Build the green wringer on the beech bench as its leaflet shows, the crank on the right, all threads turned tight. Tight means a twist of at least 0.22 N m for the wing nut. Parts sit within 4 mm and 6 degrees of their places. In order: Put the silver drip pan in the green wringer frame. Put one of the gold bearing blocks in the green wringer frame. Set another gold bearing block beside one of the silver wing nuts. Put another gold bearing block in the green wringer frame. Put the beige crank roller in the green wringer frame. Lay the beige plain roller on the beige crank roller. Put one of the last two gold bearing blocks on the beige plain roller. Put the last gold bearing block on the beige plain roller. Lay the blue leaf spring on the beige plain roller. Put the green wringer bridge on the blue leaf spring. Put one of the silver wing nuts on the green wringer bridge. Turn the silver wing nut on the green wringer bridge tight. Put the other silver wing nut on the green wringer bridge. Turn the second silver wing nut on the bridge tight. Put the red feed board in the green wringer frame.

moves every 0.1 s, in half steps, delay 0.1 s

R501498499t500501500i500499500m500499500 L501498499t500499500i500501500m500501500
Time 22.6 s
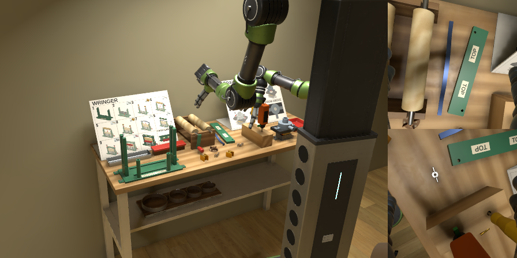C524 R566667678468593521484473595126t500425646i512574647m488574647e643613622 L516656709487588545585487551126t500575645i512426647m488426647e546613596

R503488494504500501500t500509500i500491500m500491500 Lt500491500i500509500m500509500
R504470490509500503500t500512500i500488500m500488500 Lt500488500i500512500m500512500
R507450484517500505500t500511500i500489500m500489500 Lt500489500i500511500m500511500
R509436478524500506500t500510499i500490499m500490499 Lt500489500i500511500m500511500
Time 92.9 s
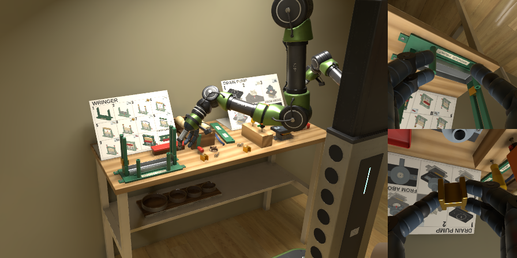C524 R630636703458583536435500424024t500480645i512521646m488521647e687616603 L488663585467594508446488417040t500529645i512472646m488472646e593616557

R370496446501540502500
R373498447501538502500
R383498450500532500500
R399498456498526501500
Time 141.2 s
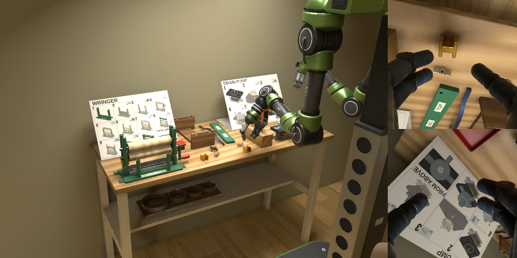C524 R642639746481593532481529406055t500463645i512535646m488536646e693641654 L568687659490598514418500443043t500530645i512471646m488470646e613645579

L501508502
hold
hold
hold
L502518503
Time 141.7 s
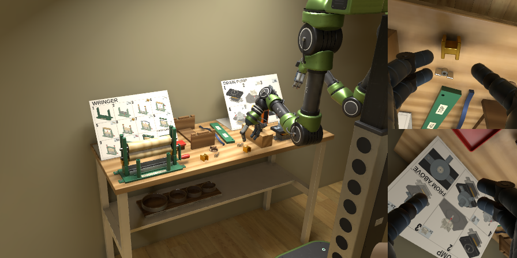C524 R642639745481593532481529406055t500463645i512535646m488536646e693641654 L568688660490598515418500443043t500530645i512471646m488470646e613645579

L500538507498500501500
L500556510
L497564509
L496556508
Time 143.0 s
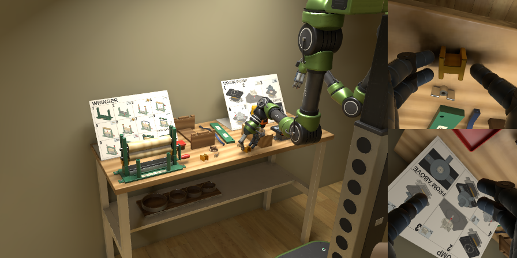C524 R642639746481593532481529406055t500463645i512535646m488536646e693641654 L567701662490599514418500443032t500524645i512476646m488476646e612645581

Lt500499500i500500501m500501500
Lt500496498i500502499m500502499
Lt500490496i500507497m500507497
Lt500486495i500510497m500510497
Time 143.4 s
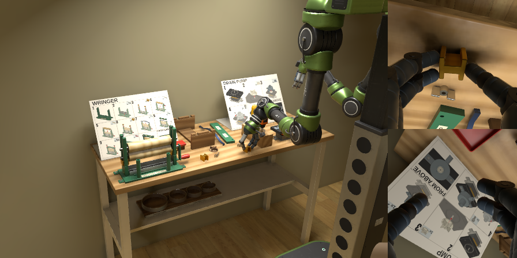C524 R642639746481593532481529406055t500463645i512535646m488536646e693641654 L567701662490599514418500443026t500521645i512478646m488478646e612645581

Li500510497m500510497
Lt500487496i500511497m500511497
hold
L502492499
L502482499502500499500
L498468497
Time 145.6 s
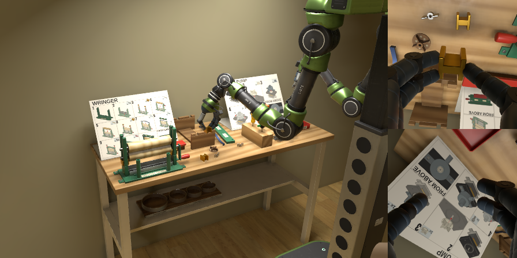C524 R642639745481593532481529406055t500463645i512535646m488536646e693641654 L509663638492599515414501449024t500520644i512479646m488479646e592641594

L388436451501504502500
L388436451501504502500
L392438453
L399442456500502503500
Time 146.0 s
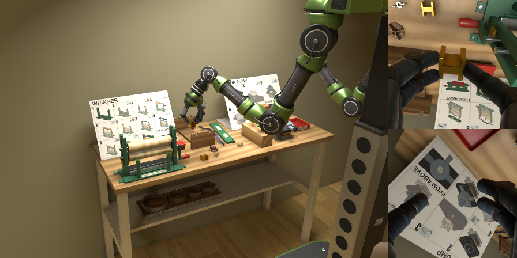C524 R642639745481593532481529406055t500463645i512535646m488536646e693641654 L490653630493598516412501452024t500520644i512479646m488479646e577636597

L412452461500502503500
L431470470
L454494479
L476510487
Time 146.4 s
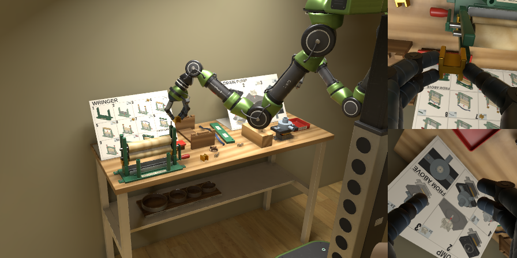C524 R642639745481593532481529406055t500463645i512535646m488536646e693641654 L475646624492598516412501453024t500520644i512479646m488479646e566631597

L491516494
L500512497
hold
hold
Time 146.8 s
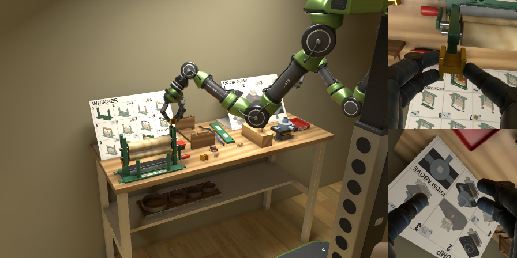C524 R642639745481593532481529406055t500463645i512535646m488536646e693641654 L473648623492598516412500453024t500520644i512479646m488479646e566631597

hold
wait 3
L504494499
L506494501
hold
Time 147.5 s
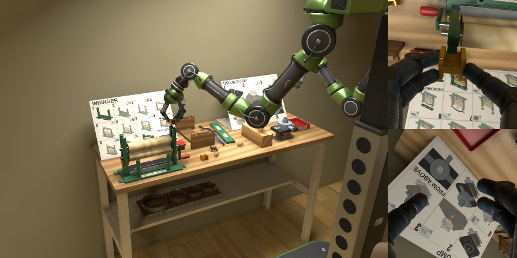C524 R642639745481593532481529406055t500463645i512535646m488536646e693641654 L473649623492598516412500453024t500520644i512479646m488479646e567631597

Lt500488496m500512496
hold
hold
L502502496499500496500
L502506496498502494500
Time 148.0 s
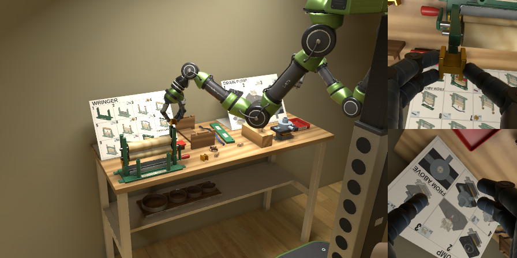C524 R642639745481593532481529406055t500463645i512535646m488536646e693641654 L473649623492598516412501453024t500520644i512479646m488479646e566631597

L500510497
L502510499
L502510499
L503510498
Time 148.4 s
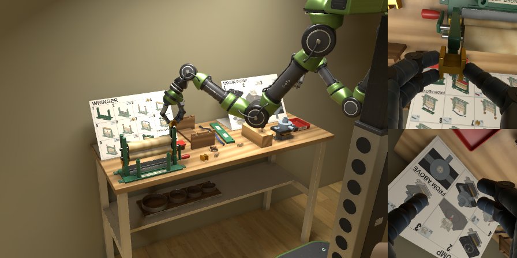C524 R642639745481593532481529406055t500463645i512535646m488536646e693641654 L473651623495599515412502453024t500520644i512479646m488479646e566631597

L503510498
L503510498
hold
hold
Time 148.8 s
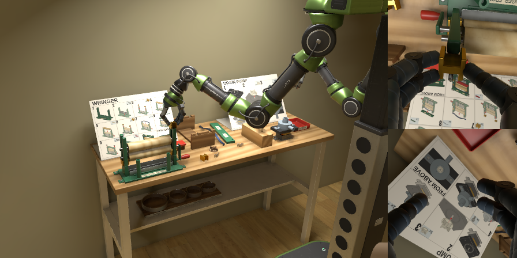C524 R642639745481593532481529406055t500463645i512535646m488536646e693641654 L473653623495599515412502453024t500520644i512479646m488479646e567631597

hold
hold
L504506499
L504518499
L503536500500498500500
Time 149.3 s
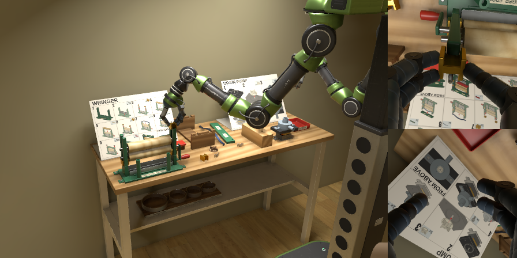C524 R642639745481593532481529406055t500463645i512535646m488536646e693641654 L473655623495599515412502453024t500520644i512479646m488479646e567632596

L503546500
L503548500
L504544499
L504530499
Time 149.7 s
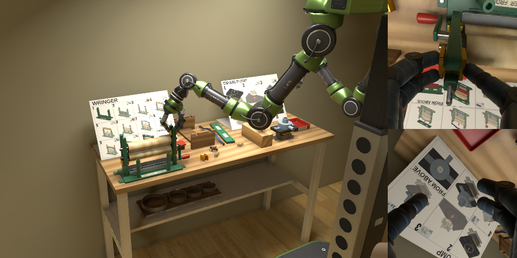C524 R642639745481593532481529406055t500463645i512535646m488536646e693641654 L473663623495599515412503453024t500520644i512479646m488479646e569633596

L503518500
L503508500
hold
hold
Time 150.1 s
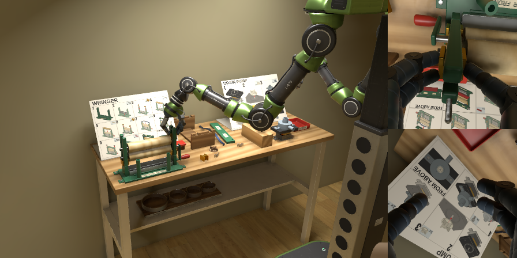C524 R642638745481593532481529406055t500463645i512535646m488536646e693641654 L473665623494599515412502452024t500520644i512479646m488479646e570633596

L503502500502500499500
hold
hold
hold
L502498499500500500500
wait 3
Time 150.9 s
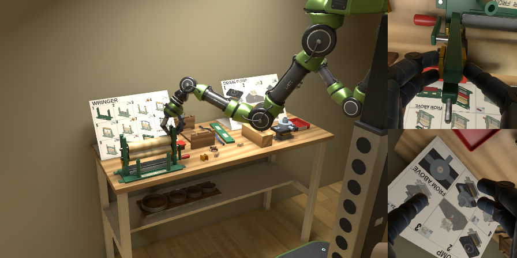C524 R642639745481593532481529406055t500463645i512535646m488536646e693641654 L473665623494599515412502452024t500520644i512479646m488479646e570633596

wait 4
Lt500492498i500508498m500509497
Lt500498499i500502499m500503499
Lt500501500i500499500m500499500
Lt500502500i500498500m500498500
Lt500503500i500497500m500497500
Lt500505500i500496500m500496500
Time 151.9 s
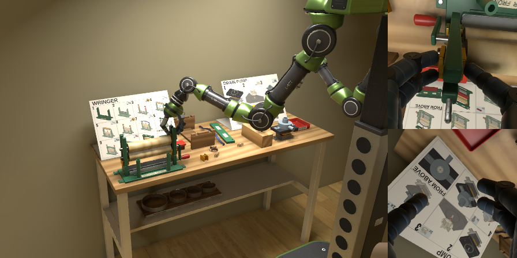C524 R642639745481593532481529406055t500463645i512535646m488536646e693641654 L473665623494599515412502452028t500522644i512477647m488477646e570633596

Lt500508501i500495500m500496500
Lt500509501m500497500
Lt500508501m500498500
Lt500506501
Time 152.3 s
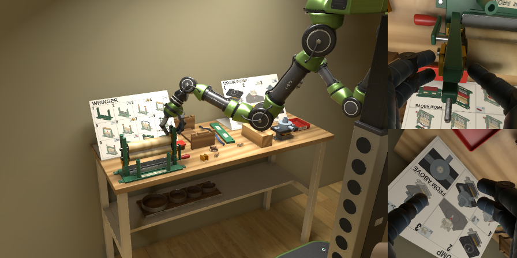C524 R642639745481593532481529406055t500463645i512535646m488536646e693641654 L473665623494599515412502452039t500528645i512472647m488473646e570633596

L502498499t500505501
L504490499
L504480499t500503501
L503460500t500499500
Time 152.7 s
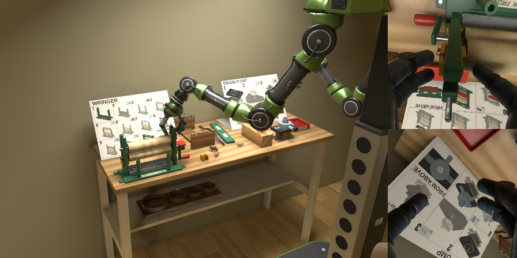C524 R642639745481593532481529406055t500463645i512535646m488536646e693641654 L473664623494599515412502452045t500533646i512471647m488472646e570633596

L506440501i500499500m500498500
L518418505t500497499
L540410509500498500500t500498500
L574426519500494500500
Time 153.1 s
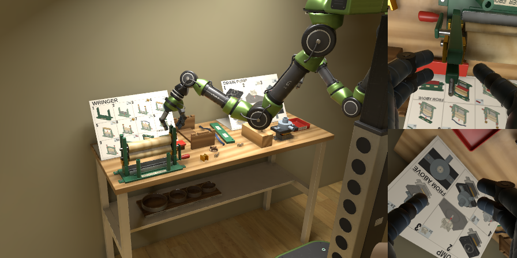C524 R642639745481593532481529406055t500463645i512535646m488536646e693641654 L474654624494599515412502452044t500532645i512471647m488471646e568632597

L607452528501490502500
L629478535501488502500
L637496536501486502500
L636518537500488500500
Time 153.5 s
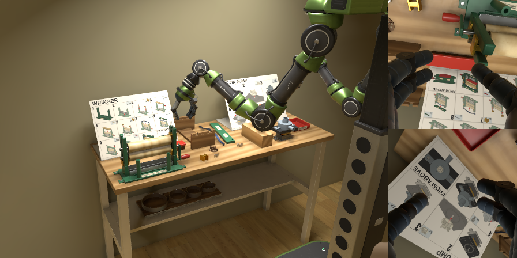C524 R642639745481593532481529406055t500463645i512535646m488536646e693641654 L491646628492598515415501448043t500531646i512471647m488470646e579637597

L623540534500488500500
L594564527
L562576515
L533572506
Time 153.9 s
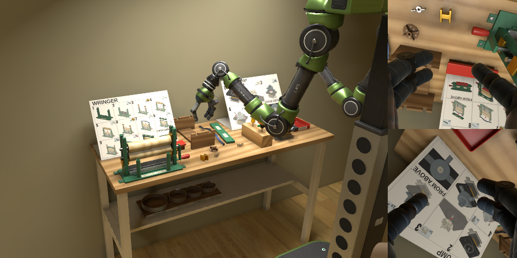C524 R642639745481593532481529406055t500463645i512535646m488536646e693641654 L510653634490598515418500442043t500531646i512471647m488470646e593642594

L516558501
L506536501
hold
L502504499
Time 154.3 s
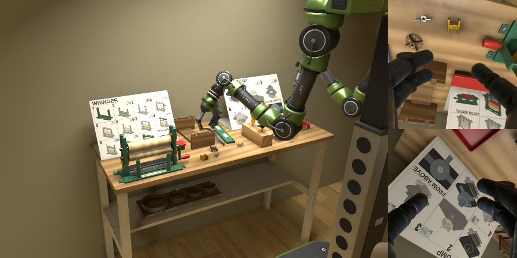C524 R642639745481593532481529406055t500463645i512535646m488536646e693641654 L512663635491598515418501442043t500531646i512471647m488470646e597643592

hold
hold
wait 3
L499500498
hold
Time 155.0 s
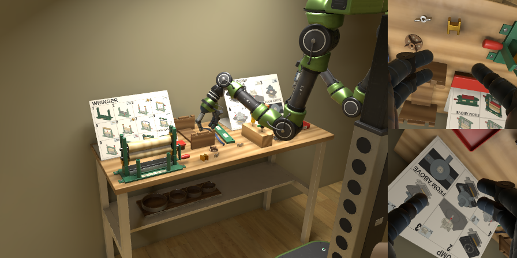C524 R642639745481593532481529406055t500463645i512535646m488536646e693641654 L512663635491598515418501442043t500531646i512471647m488470646e597643592

hold
hold
hold
R502504499 L503502498
R502516499e498516501 L503514498e500516500
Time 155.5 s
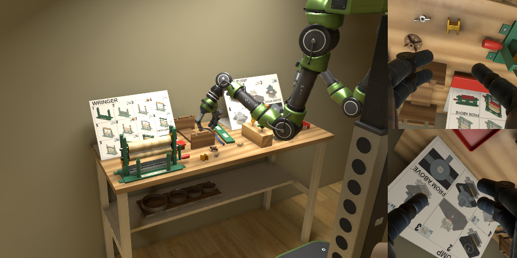C524 R642639745481593532481529406055t500463645i512535646m488536646e693641654 L512663635491598515418501442043t500531646i512471647m488470646e597643592

R502532499e498534501 L502532499e500534500
R502550499e500550500 L502550499e500550500
R502562499e502556496 L502564499e502554499
R502562499e503556498 L502562499e502554499
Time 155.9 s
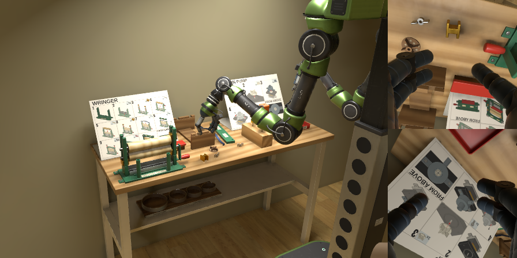C524 R642646745481593532481529406055t500463645i512535646m488536646e694648654 L512671635491598515418501442043t500531646i512471647m488470646e597649591

R503558498e502554499 L502558499e502554499
R503552498e498552501 L502550499e500554500
R503552498e498554501 L502550499e500554500
R502550499e500554503 L502550499e498554501
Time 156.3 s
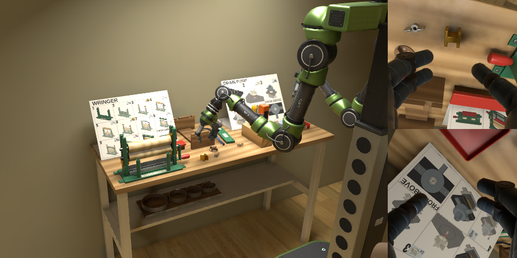C524 R642656745481593532481529406055t500463645i512535646m488536646e694657654 L512680635491598515418501442043t500531646i512471647m488470646e597658591

R502548499e498554504 L502548499e498554501
R502540499e494552509 L502540499e495552503
R502526499e495536506 L502524499e495538503
R502510499
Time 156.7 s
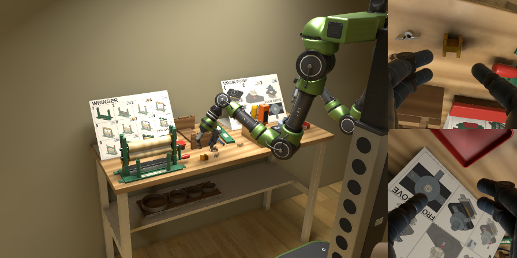C524 R642663745481593532481529406055t500463645i512535646m488536646e693665654 L512688635491598515418501442043t500531646i512471647m488470646e597667591

hold
hold
hold
L503518500498500501500
L501536504
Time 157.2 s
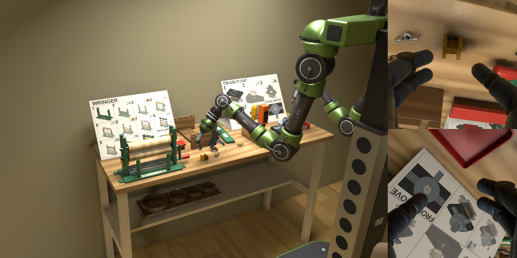C524 R642663745481593532481529406055t500463645i512535646m488536646e693666655 L512688635491598515418501442043t500531646i512471647m488470646e597668592

L500556507500498503500
L497564509
L497556507
L498542504500500500500
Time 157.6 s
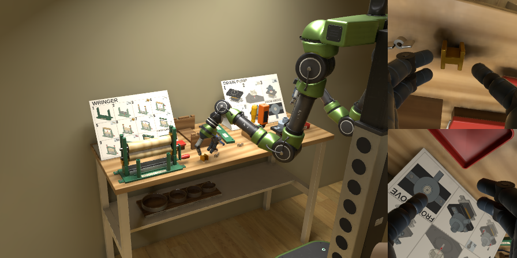C524 R642663745481593532481529406055t500463645i512535646m488536646e693666655 L511698636490598514419500442043t500531646i512471647m488470646e599668590

L500522503
L501510502
hold
hold
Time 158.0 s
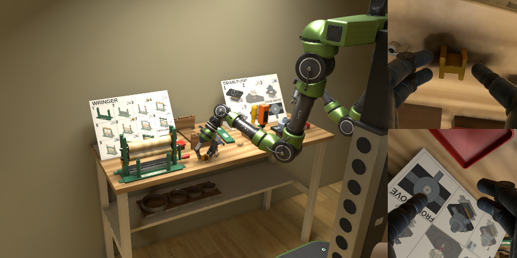C524 R642663745481593532481529406055t500463645i512535646m488536646e693666655 L511701637490599514419500442043t500531646i512471647m488470646e599668590

hold
Lt500491500i500508500m500508500
Lt500487500i500512500m500511500
Lt500487500i500512500m500511500
Lt500494500i500505500m500505500
Lt500496499i500503499m500501500
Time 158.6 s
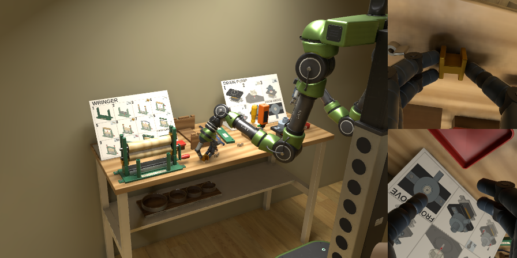C524 R642663745481593532481529406055t500463645i512535646m488536646e693666654 L511701637490598514419500442026t500521647i512479647m488478647e599668590

Lt500491496i500507497m500506498
Lt500485494i500511496m500510497
Lt500484493i500513496m500512496
Lt500484494m500512496
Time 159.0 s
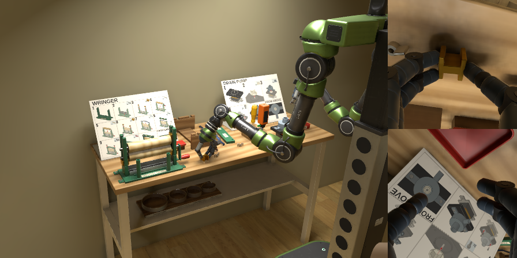C524 R642663745481593532481529406055t500463645i512535646m488536646e693666654 L511702637490599514419500442024t500520645i512479647m488478647e599668590

Li500514496m500513496
L500492497
L500482497
L499466498
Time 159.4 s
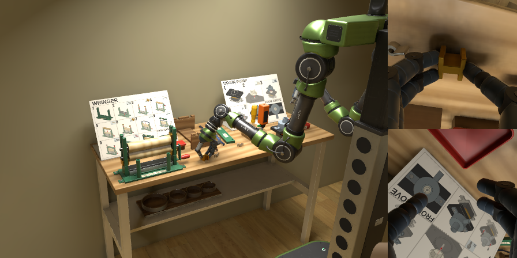C524 R642663745481593532481529406055t500463645i512535646m488536646e693666654 L511701636490599514419500442024t500520645i512479647m488478647e599668590

L498450497
L487430492
L473412485500502500500
L455398478
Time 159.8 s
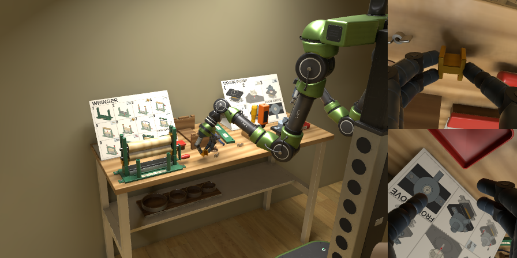C524 R642663745481593532481529406055t500463645i512535646m488536646e693666654 L509691635490598514419500442024t500520645i512479647m488478647e595667592

L445388473500502500500
L438382470500502500500
L438380470500504500500
L437380469
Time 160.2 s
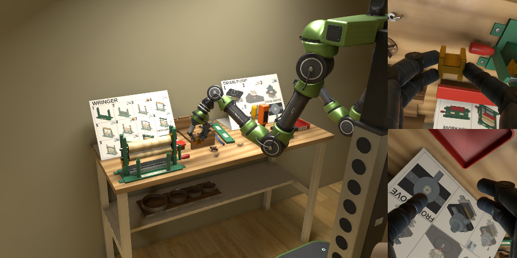C524 R642663745481593532481529406055t500463645i512535646m488536646e693666654 L499672631490598514418500443024t500520645i512479647m488478647e583663597

L438380467500504500500
L437380469501504502500
L437380469
L437380469500504500500
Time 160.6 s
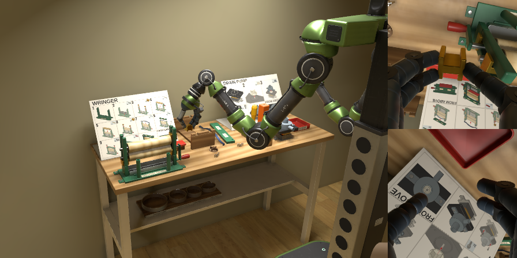C524 R642663745481593532481529406055t500463645i512535646m488536646e693666654 L488652626490598515416500445024t500520645i512479647m488478647e567655601

L438380467500504500500
L437380469498504501500
L436382467500504503500
L429392464
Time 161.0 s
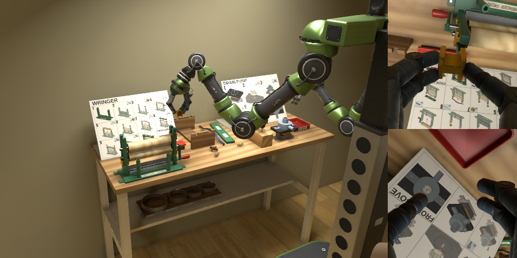C524 R642663745481593532481529406055t500463645i512535646m488536646e693666654 L477633621491598515415500447024t500520645i512479647m488478647e550643603

L418406459501504502500
L404434453500504500500t500486495i500514495
L393470448500504500500
L389508446501504502500
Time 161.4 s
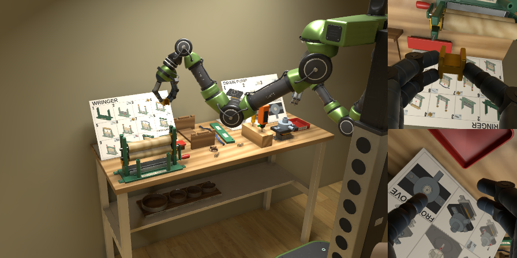C524 R642663745481593532481529406055t500463645i512535646m488536646e693666654 L461621613492599515414500449024t500520645i512479647m488478647e537629599

L390538447
L393556448500504503500
L394564449
L398568452500504503500
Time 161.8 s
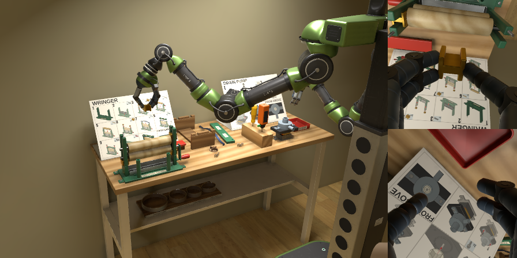C524 R642663745481593532481529406055t500463645i512535646m488536646e693666654 L442629604492599515413501451024t500520645i512479647m488478647e532623593

L401566452
L410564455
L423560463
L445554473
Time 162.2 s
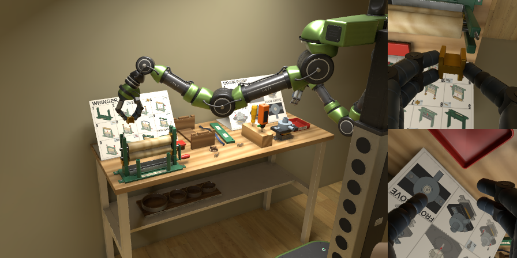C524 R642663745481593532481529406055t500463645i512535646m488536646e693666654 L426640597493599515412501452024t500520645i512479647m488478647e527614589

L468546486
L485538493
L498528497
L500516497501502502500
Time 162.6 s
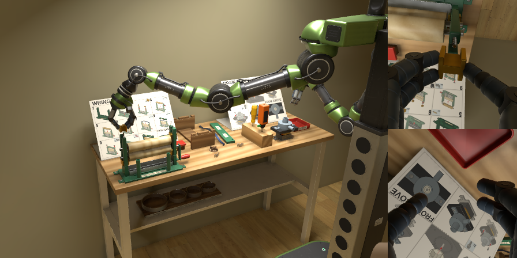C524 R642663745481593532481529406055t500463645i512535646m488536646e693666654 L421647595492598515412500452024t500520645i512479647m488478647e526611588

hold
hold
L504498499
hold
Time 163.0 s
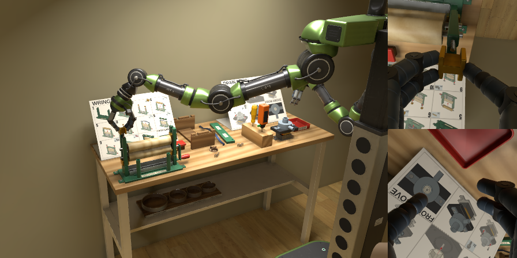C524 R642663745481593532481529406055t500463645i512535646m488536646e693666654 L421648595492598516412500453024t500520645i512479647m488478647e526612587

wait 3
L504496499
Lm500514495
L506494501
hold
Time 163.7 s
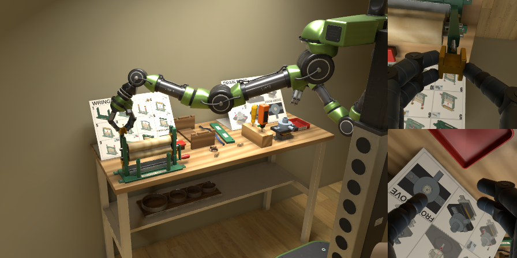C524 R642663745481593532481529406055t500463645i512535646m488536646e693666654 L421648595492598516412500453024t500520645i512479647m488479647e526612588

hold
hold
L505502497500498497500
L504508495503498493500
L504512495
